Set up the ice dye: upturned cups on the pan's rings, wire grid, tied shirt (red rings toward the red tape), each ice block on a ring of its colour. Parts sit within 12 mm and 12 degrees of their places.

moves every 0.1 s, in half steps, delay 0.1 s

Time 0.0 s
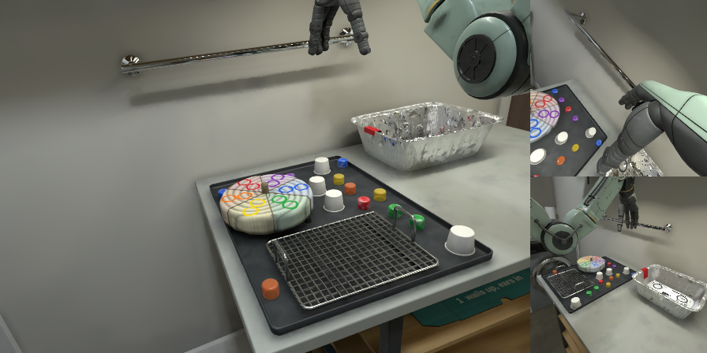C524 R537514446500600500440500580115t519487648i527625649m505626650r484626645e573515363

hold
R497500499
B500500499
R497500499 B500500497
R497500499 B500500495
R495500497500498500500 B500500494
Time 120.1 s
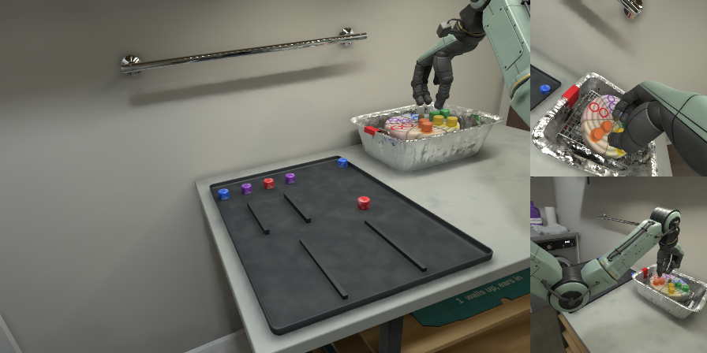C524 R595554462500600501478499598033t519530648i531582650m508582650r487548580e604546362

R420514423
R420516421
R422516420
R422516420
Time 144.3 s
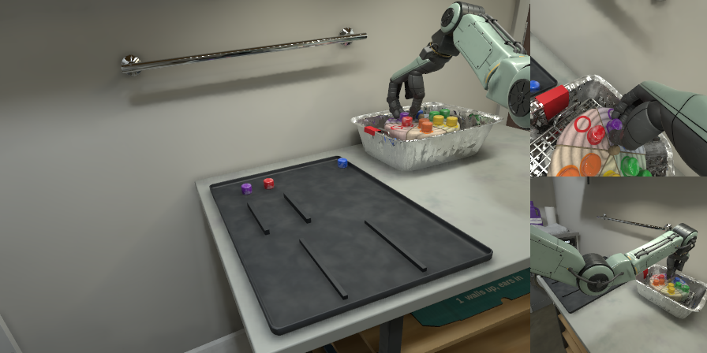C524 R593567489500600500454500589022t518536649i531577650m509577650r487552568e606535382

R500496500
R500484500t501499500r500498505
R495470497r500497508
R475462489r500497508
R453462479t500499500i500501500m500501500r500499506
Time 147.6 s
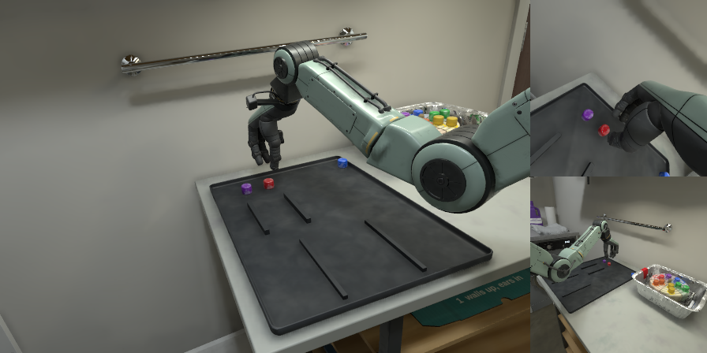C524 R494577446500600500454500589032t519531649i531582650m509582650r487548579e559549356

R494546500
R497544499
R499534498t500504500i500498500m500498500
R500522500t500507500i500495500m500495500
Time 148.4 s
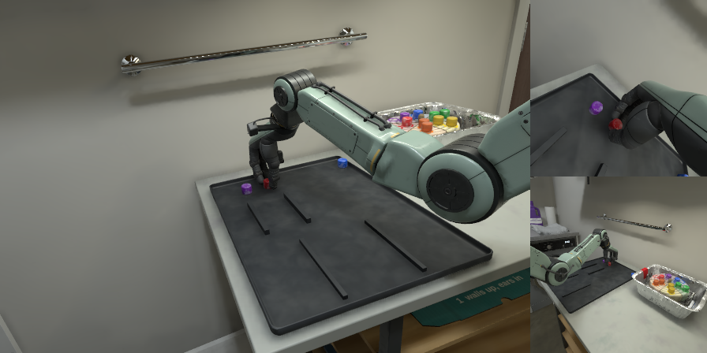C524 R493588445500600500454500589021t519537649i531576650m509577650r487548579e561551354

Rt501508498i499497499m499498499r500500496
Rt501507498
Rm500497499r500500496
R503498501t500505499r500500497
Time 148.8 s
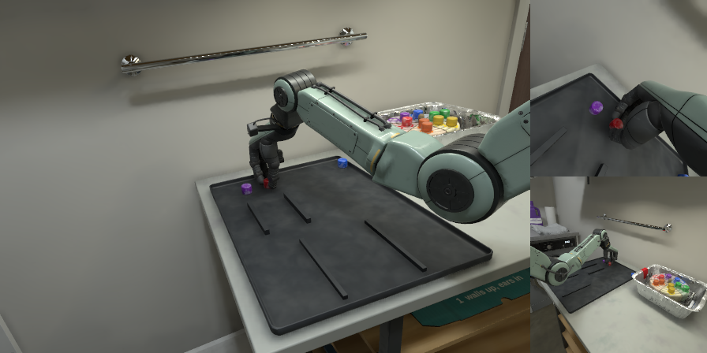C524 R493588446500600500454500589018t520539648i530576650m508577649r487548576e561551354

R514492504r500500497
R528486508r500501497
R547480514
R561472520i500497499r500501497
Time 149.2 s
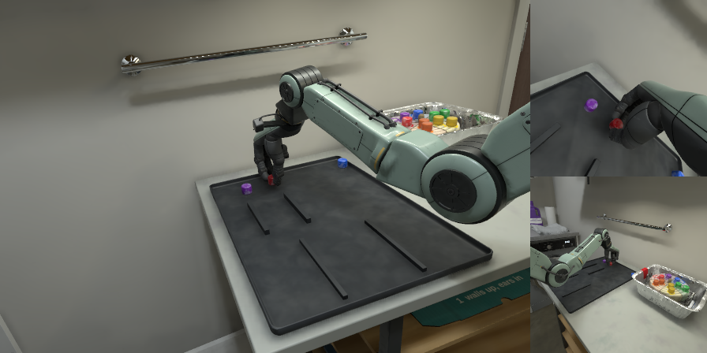C524 R497586447500600500454500589018t519539648i530576650m508576649r487549572e562552354

R578464525
R590460530
R595458532r500502498
R594456531
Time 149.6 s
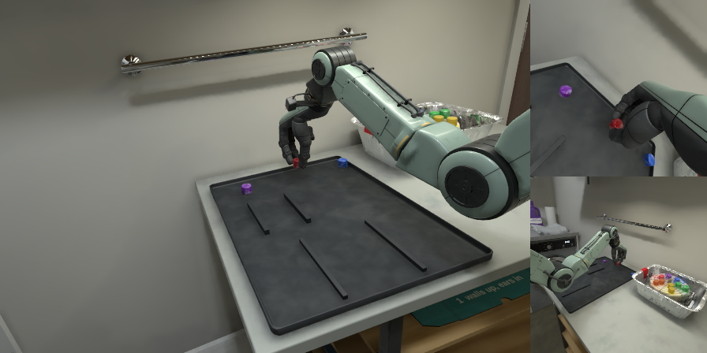C524 R515578453500600500454500589018t519539648i531575650m508576649r487550569e569553357

R594456531
R594456531
R594456531
R594458531
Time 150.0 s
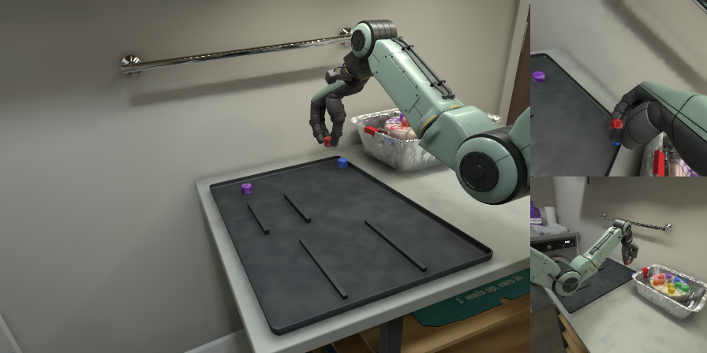C524 R536568460500600500454500589018t519539648i531575650m508576649r487552568e578552363

R594458531
R595458532500500500500
R596462532
R598466531
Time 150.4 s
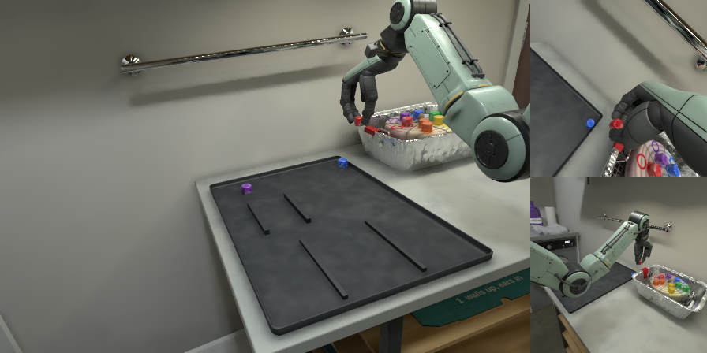C524 R557558467500600500453499589018t519539648i531575650m508576649r487552568e587548370

R598476531
R595486532
R573516525t499505498
R547542514
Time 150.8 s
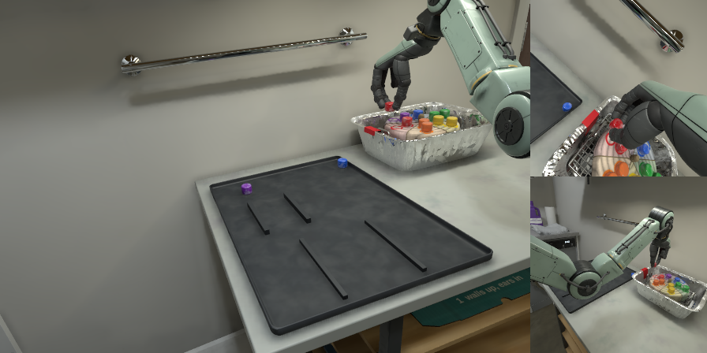C524 R578554474500600500454500589018t519539648i531575649m508576649r487552568e598543376

R521552506
R504546501
R500532500t500504500
R500518500t500502500i500499500m500499500r500500501
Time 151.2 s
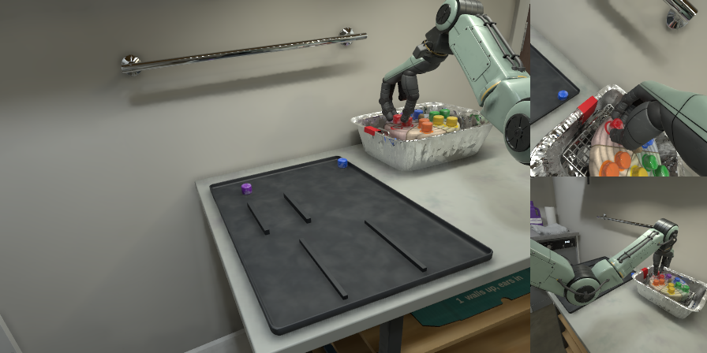C524 R583565475500600500454500589018t518539648i531575649m508576649r487552568e601545374

R500508500t500501500r500500501
R498504501t500500499i500501500m500501500r500500499
Rr500500499
Rt500500499i500501500m500501500
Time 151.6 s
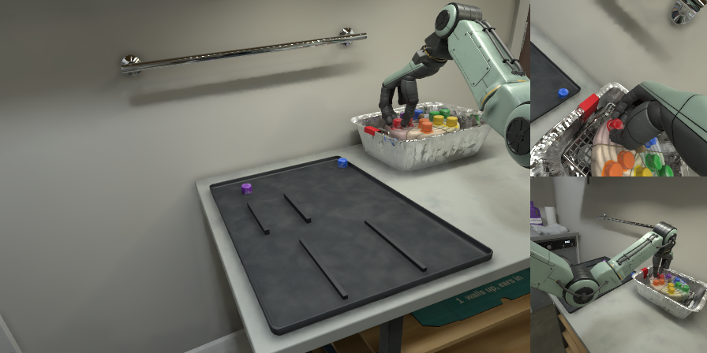C524 R583567475500600500454500589020t518537648i531576650m508577650r487552568e601546373

hold
hold
hold
hold
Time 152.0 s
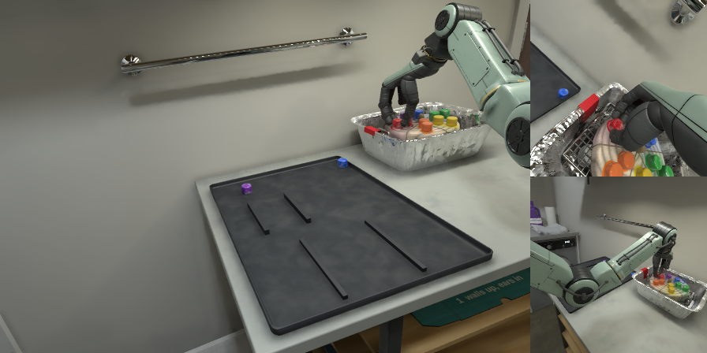C524 R583567475500600500454500589021t518537647i531577650m508578650r487552568e601546373

R499484498
R495466497
R473460494500498500500
R446466488t501498501i500501500r500498505
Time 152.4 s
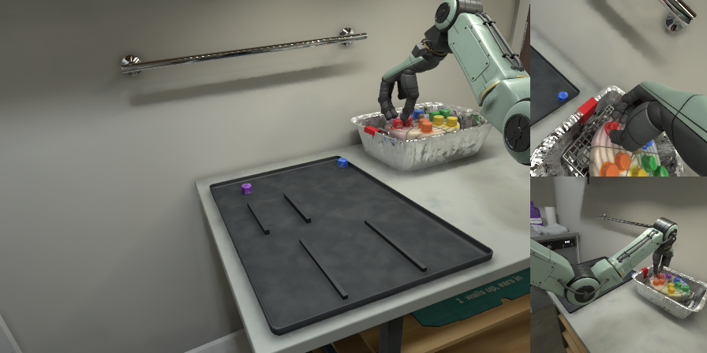C524 R581562475500600500453500589021t518537647i531577650m508578650r487552568e601545374

R421482484500496500500t501497501i500502500r500497507
R405500480500494500500t501497501m500501500r500497508
R398516478500494500500r500499507
R403528479500494500500r500500505
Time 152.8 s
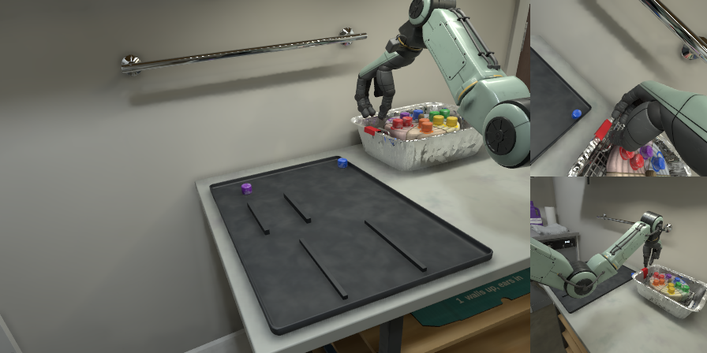C524 R560560470500600501450499587025t519535648i531578650m508579650r487548576e591546373

R419542482
R437550487500496500500
R461552490500494500500r500500501
R482546495
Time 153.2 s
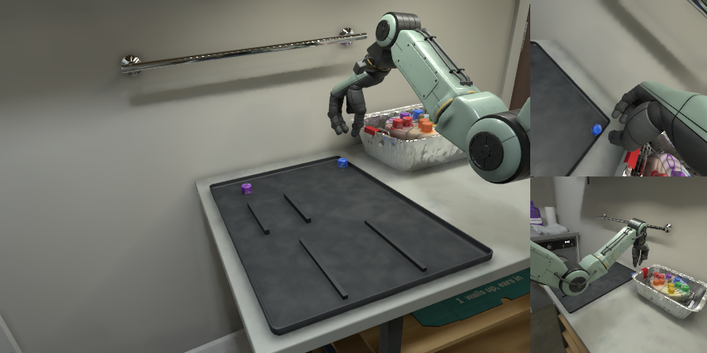C524 R546570467501600500447500585025t519534649i531578650m508579650r487548579e584549368

R494524500501498502500
R500506500
hold
hold
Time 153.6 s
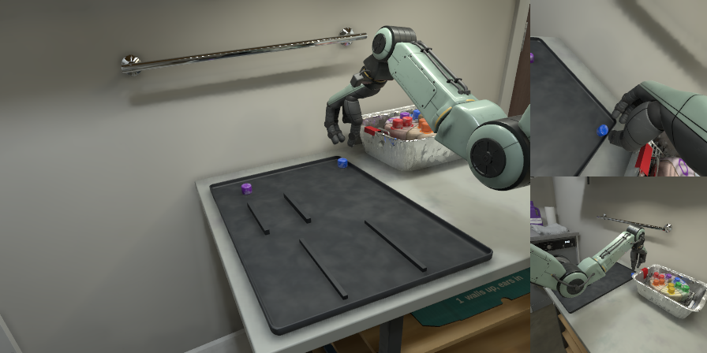C524 R545573467500600500446500584025t519534649i531578650m508579650r487548580e584550367

hold
R495524497
R490546495
R491554497
R496550499t500501500i500499500m500499500
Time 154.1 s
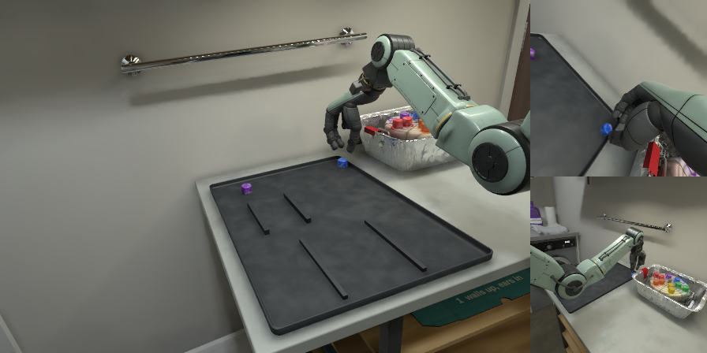C524 R544579466500600500446500584025t519534649i531578650m508579650r487548580e584551365

R499538498t500504500i500496500m500495500
R500522500
Rt501503500i499499500m500499500r500500499
R500502500t501506498i499499499m500499499r500500496
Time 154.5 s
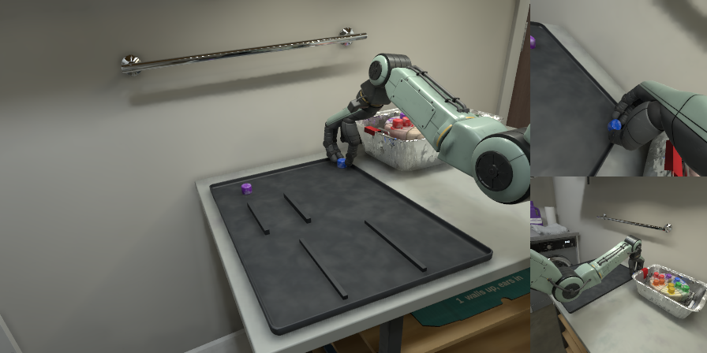C524 R543587466500600500446500584020t519537649i531576650m508575650r487548580e585553363

hold
Rt500507498i500496499m500497499r500500496
Rt500505499r500500497
Rr500500497
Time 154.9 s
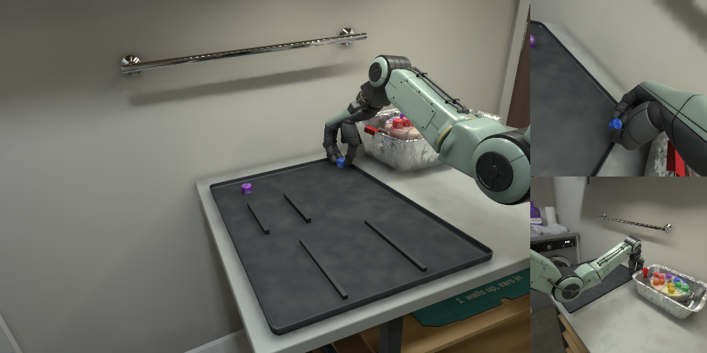C524 R543587466500600500446500584018t520539648i531577649m508576649r487548576e585553363

R500496500m500497499r500500497
R500486500r500501497
R500470500
R505452503r500501497
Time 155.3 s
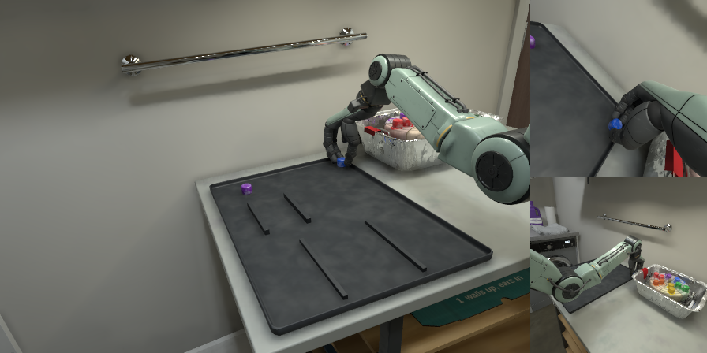C524 R543586466500600500446500584018t519538648i531575649m508575649r487549572e585553363

R510438505
R521424512498498501500
R533418519498496501500r500502499
R551424528500496500500
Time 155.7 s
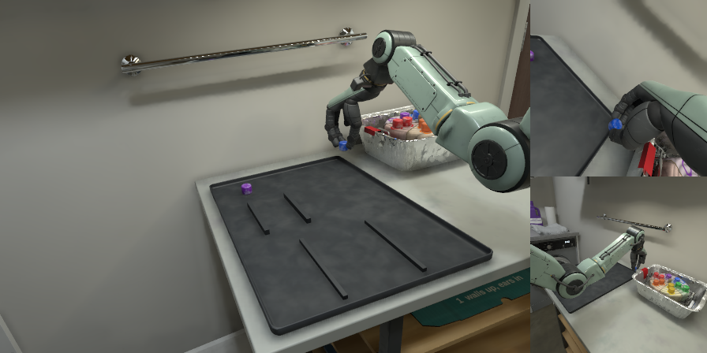C524 R546573468500600500445500584018t519538648i531575649m508575649r487550569e585549368

R564438536
R574452541500498500500
R579464544500496500500
R582476545
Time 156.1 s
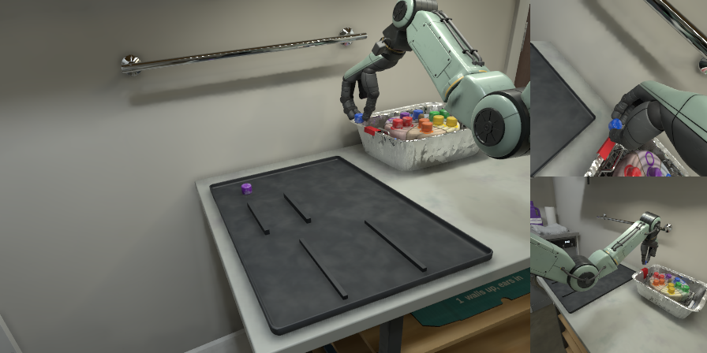C524 R559559475500600500444499583018t519538648i531575649m508575649r487552568e591541377

R584484546500498500500
R584490546500498500500
R587492548500498500500
R587494548500498500500
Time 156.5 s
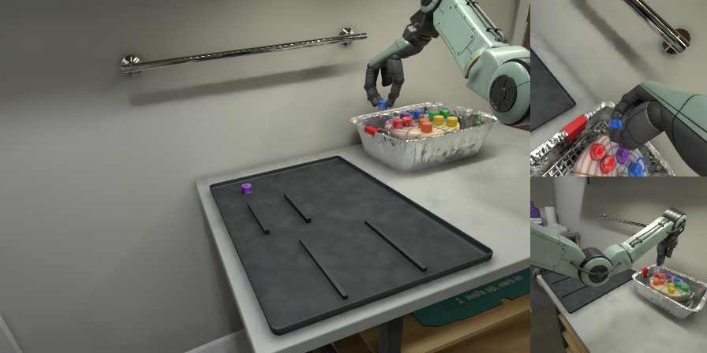C524 R578555485500600500442500581018t519538648i531575649m508575649r487552568e601531385

R584498546502498499500
R577502542502498499500
R569506539502498499500
R554512529502498499500
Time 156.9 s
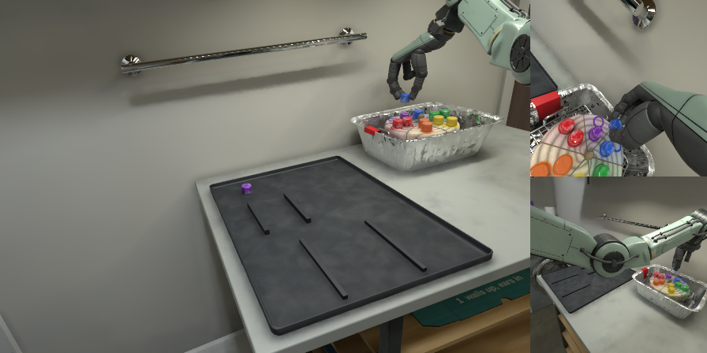C524 R596554496499600499440500580018t519538648i531575649m508575649r487552568e611518392

R533516519502498499500
R516512510
hold
hold
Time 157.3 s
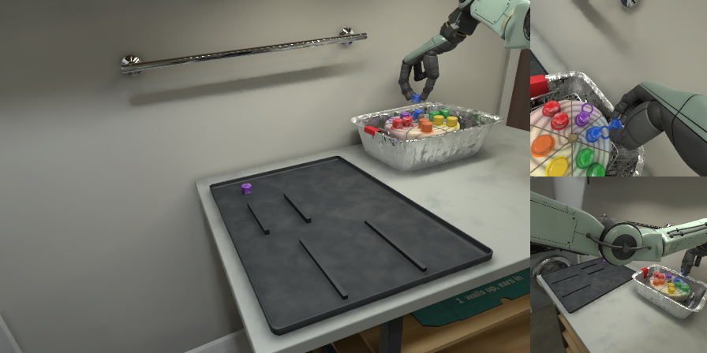C524 R605557500500600500439500579018t519538648i531575649m508575649r487552568e615509395

hold
R502516499
R504532499
R504536499
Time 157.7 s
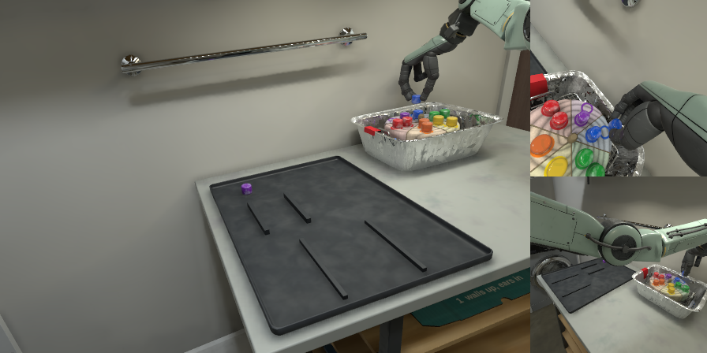C524 R605558500500600500439500579018t519538648i531575649m508575649r487552568e615509395

R502532499
R499524498
R499512498t500504499i499498499m500498499
R500504500t500501500i500499500m500499500
